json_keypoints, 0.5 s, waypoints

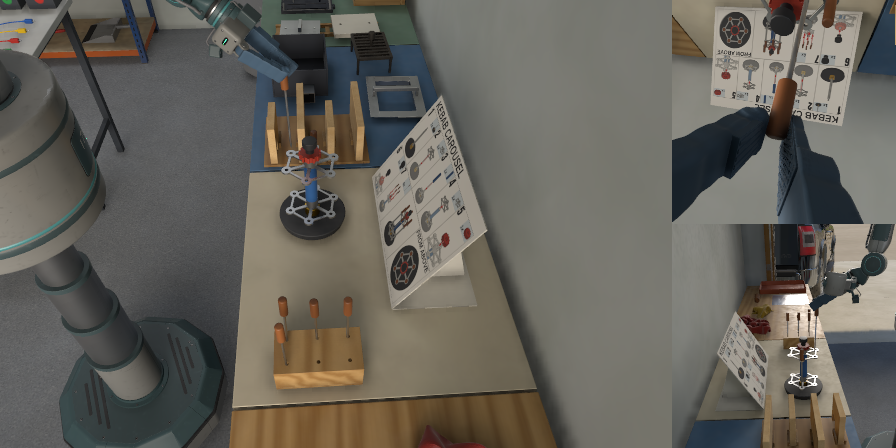R 586 -58 402, 59 -51 -62, 66 75 1, 14. Base. Camera 281 -894 944, 29 59 -75, 90 -44 1
{"arm": {"points": [515.1, 2.5, 477.0, 575.2, -71.2, 401.8, 597.8, -45.2, 402.2]}, "base": [0.0, 0.0, 0.000]}

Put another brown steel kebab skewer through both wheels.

{"arm": {"points": [519.1, -0.1, 364.0, 582.4, -67.7, 287.0, 595.8, -52.4, 287.3]}, "base": [-0.1, 0.3, 0.000]}
